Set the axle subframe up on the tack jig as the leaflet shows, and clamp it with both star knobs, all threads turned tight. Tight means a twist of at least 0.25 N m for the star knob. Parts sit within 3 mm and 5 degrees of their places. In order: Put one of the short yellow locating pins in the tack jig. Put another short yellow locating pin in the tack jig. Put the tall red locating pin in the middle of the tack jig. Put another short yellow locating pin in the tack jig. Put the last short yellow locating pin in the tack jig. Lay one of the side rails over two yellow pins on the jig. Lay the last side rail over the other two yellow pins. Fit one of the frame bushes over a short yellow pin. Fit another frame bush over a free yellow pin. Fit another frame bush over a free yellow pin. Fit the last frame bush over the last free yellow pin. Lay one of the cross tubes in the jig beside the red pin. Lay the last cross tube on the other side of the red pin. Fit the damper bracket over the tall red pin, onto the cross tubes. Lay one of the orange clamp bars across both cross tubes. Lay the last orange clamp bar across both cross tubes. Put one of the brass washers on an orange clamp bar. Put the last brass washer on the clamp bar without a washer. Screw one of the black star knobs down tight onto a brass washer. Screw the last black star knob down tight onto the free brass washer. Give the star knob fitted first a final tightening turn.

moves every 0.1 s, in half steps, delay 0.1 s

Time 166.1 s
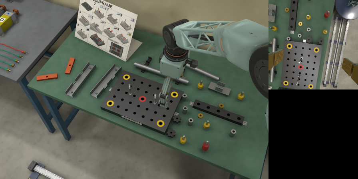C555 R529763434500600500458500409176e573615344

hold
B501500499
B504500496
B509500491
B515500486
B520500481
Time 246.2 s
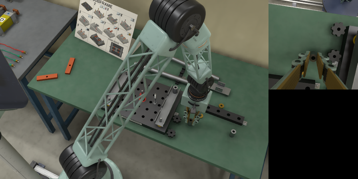C555 R558829433500600500409500542023e522635408

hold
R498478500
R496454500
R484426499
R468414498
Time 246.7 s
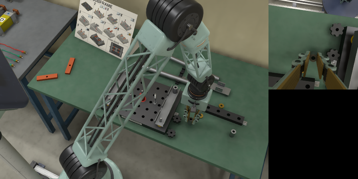C555 R557825433500600500409500542024e519632405

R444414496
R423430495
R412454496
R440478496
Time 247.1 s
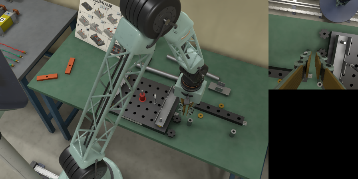C555 R544806432502600500409501542014e497617396

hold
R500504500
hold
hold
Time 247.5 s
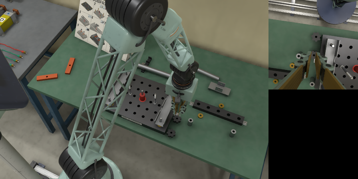C555 R539805432501600500409501542014e495617395

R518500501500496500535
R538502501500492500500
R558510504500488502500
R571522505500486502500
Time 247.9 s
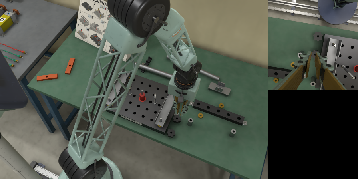C555 R543805432500600500408501539016e497618396

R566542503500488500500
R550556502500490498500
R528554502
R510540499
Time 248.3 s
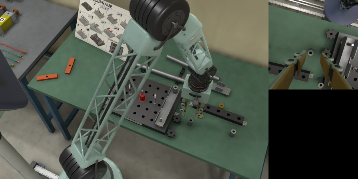C555 R556813433498600500405498531049e511625400

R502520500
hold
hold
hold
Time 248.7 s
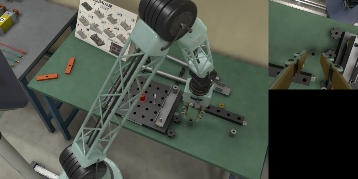C555 R557818433499600499405499530049e515628402

hold
R500516498
R500534500
R500542500
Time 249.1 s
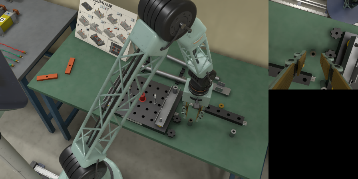C555 R557819433500600500405500530049e515629403

R500538500
R500532500
R500526500
R500514500
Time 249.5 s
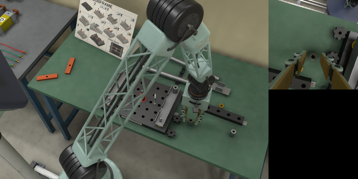C555 R557828433499600499405500530049e521634407

hold
hold
R500500500500500498465
hold
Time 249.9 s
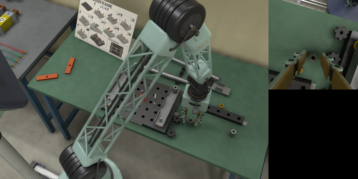C555 R557829433500600500405500530049e522635408

R500500500500498500500
hold
hold
hold
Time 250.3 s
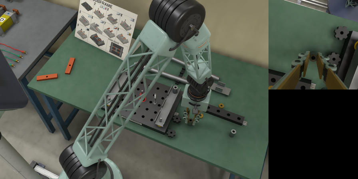C555 R557829433500600500404500530024e522635408

hold
hold
R498478500
R494454498
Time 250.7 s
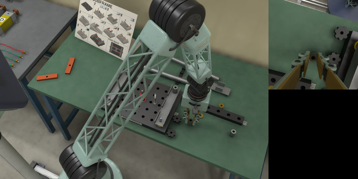C555 R557829433500600500404500530024e522635408

R482426497
R468414498
R446416498
R424428497
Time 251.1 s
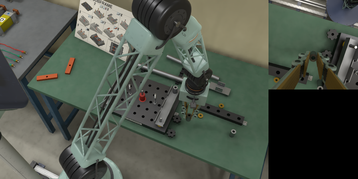C555 R551811432501600500405501530024e506622399

R408450496
R395468493
R395488493
R401498493
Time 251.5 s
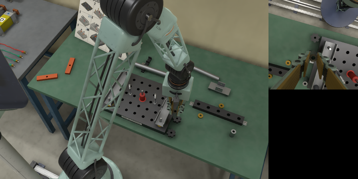C555 R533804431503600500405503530024e492615395

R425510495500500506500
R452516497
R478514500
R492504501
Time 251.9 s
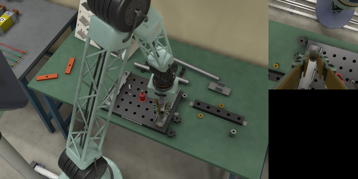C555 R519806431501600500404501530024e484613396

hold
R500500500
hold
hold
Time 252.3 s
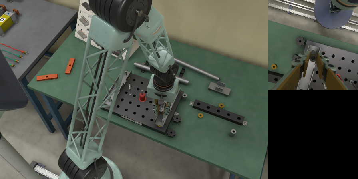C555 R518806431500600500405500530024e485613396

R500502500
R502508500
R502512500
R500512500
R500510500
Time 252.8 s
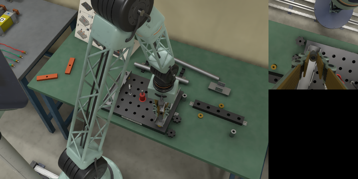C555 R519808431500600500405500530024e487614397

R500510500
R500516500
R500522500
R500526500
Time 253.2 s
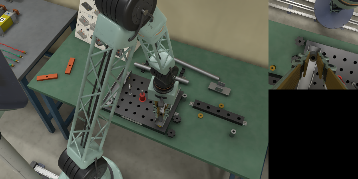C555 R519810431500600500405500530024e489616400

R500526500
R500520500
R500512500
hold
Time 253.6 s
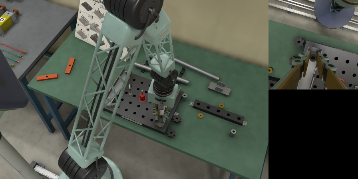C555 R519816431500600500405500530024e493619404

hold
R500504500500500500512
hold
hold
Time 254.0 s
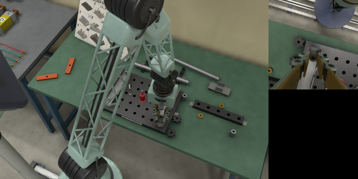C555 R519816431500600500405500530026e493619404

hold
hold
hold
hold
R506480498
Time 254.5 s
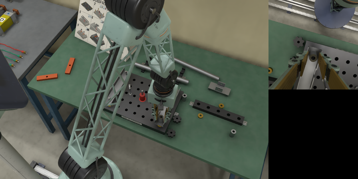C555 R519816431500600500405500530036e494619405

R518460497500500500513
R545446491
R573448489
R597458485
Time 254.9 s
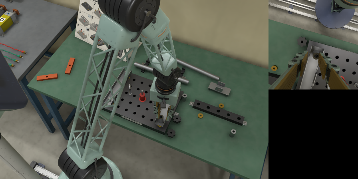C555 R523809430500600500404500530041e490616398

R607470484
R613484484
R613488482
R613494482
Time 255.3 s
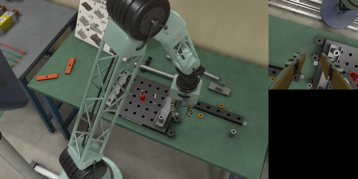C555 R545802427498600501404498529049e497616390

R613498480
R613502480
R615506482
R615510482
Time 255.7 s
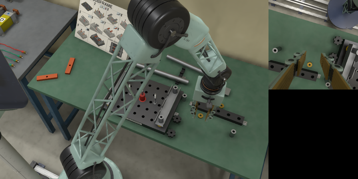C555 R571801422498600501404498530049e513623388

R613514482
R611522482
R607532482
R597546483
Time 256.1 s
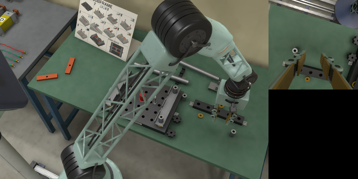C555 R592804419498600500404498530049e525629387

R581558486
R552558492
R524548496
R506526500
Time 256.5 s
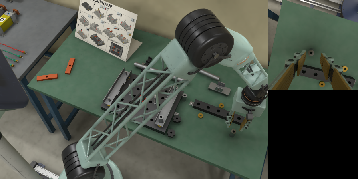C555 R608815416497600500405497530049e539640388

R502510500
hold
hold
R500518500
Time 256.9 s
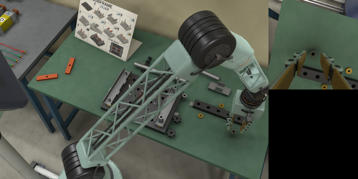C555 R609818416500600500404500530049e541641389

R502534500
R502542500
R500538500
R500530500
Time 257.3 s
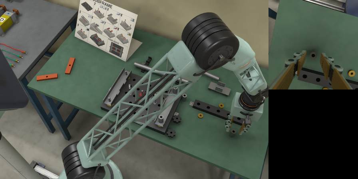C555 R609825416500600500404500530049e545646391

R500526500
R500514498
R500504500
hold
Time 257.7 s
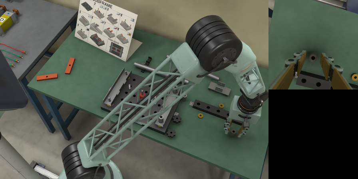C555 R609829416500600500404500530049e547648391

R500500500500500500465
hold
R500500500
hold
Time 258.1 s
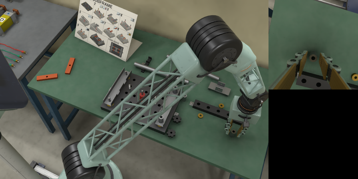C555 R609829416500600500404500530034e547648391

hold
hold
hold
hold
R498478502
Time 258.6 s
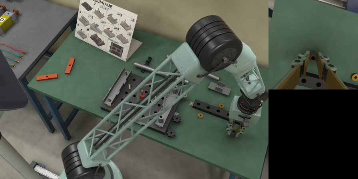C555 R609829416500600500404500530024e547648391

R492454505
R475428516
R458422529
R437424543
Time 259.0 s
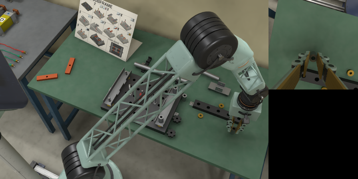C555 R607821418501600500405500530024e541642390

R423438549
R414456556500500502500
R410466560
R408476563
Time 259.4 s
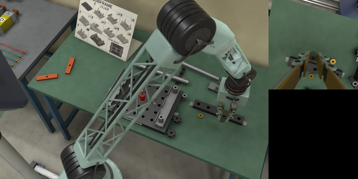C555 R592807428502600500405502530024e525631393

R406480563
R406486563
R404492563
R404496563
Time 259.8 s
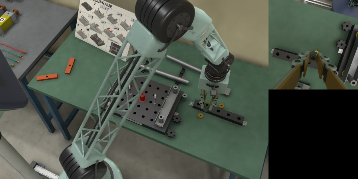C555 R572803441502600499405502530024e511625399

R404498563
R404500563
R404500565
R404500563
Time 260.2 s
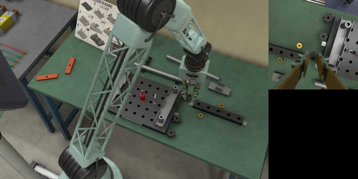C555 R552802454502600499405503530024e500622406

R404500563
R406502563
R406502565
R404502565
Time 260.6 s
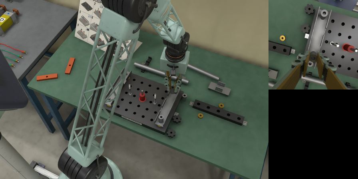C555 R532802467502600499405503530024e489621413

R404502563
R404502563
R404502565
R404502565
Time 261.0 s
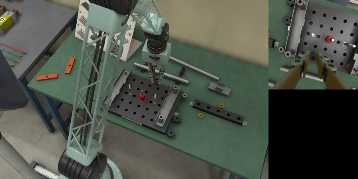C555 R509802483502600499405503530024e475622423

R404502563
R404504563
R406506565
R410508562
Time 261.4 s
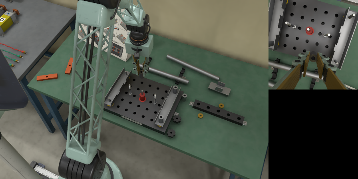C555 R492803494502600499405503530024e467623428

R414512556
R433516545
R456518529
R481512513
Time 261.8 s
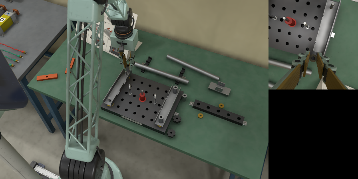C555 R474805506502600499405503530024e458626436

R494504504
hold
hold
R500504500
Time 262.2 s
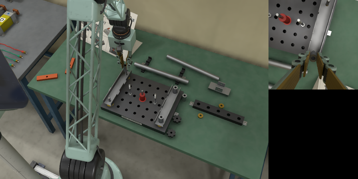C555 R472806507500600500405500530024e458627438

R498508500
R498510500
R500510500
R500510500
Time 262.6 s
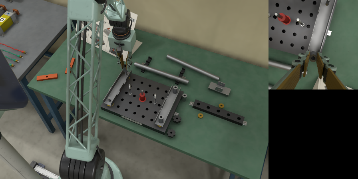C555 R472808507500600500405500530024e458628439

R500512500
R500516500
R500522500
R500526500
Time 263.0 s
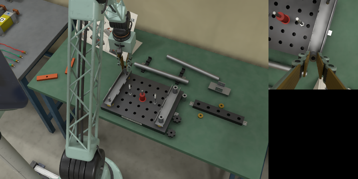C555 R472810508500600500405500530024e458629441

R500526500
R500520500
R500512500
hold
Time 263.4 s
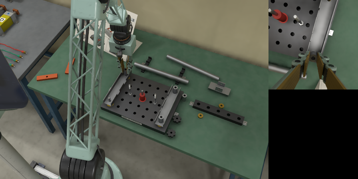C555 R472816508500600500405500530024e459632444

R500504500
hold
hold
R500504500500500500512
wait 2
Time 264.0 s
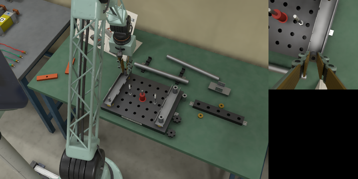C555 R472816508500600500405500530024e459632445

hold
hold
hold
R504482498
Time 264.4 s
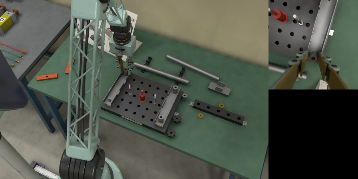C555 R472816508500600500405500530036e459632445

R512464495500494500513
R535450484500482500500
R562454474498468500500
R584468462498460500500
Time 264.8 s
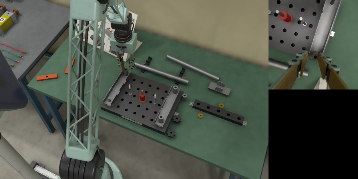C555 R475810506501600500403500524040e460629439

R593482459498454500500
R597494457498452500500
R599496457500452498500
R597498457500452498500
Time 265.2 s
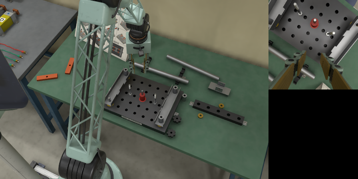C555 R497805497499600500401499487049e473625430

R597498457498452496500
R599500457498452496500
R599500457500452496500
R599502457500452496500
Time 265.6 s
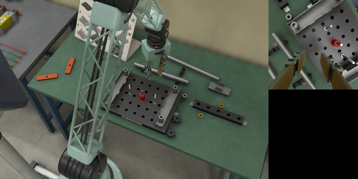C555 R515805488498600500410499457049e482626426

R597504457498452496500
R597508457498452496500
R597512457498452496500
R593518459498454494500
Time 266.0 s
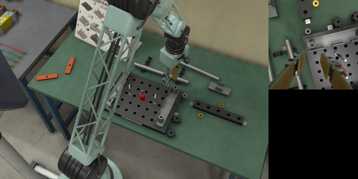C555 R535805479498600501431499427049e494627421

R582524464500460494500
R558528474500472496500
R535528484498484496500
R514518495
